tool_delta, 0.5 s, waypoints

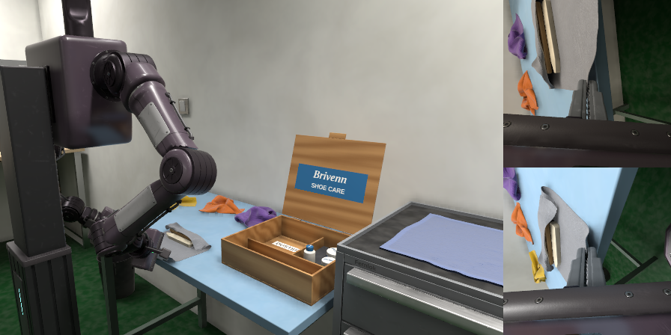R -271 495 1015, 26 60 76, -23 80 -55, 2. L -426 494 1159, 75 59 30, -53 81 -26, 2. Base. Camera 523, 0 21 98, 100 0 0

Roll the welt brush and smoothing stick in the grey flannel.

R505457495483501529498 L493455497483499471498 B500500500
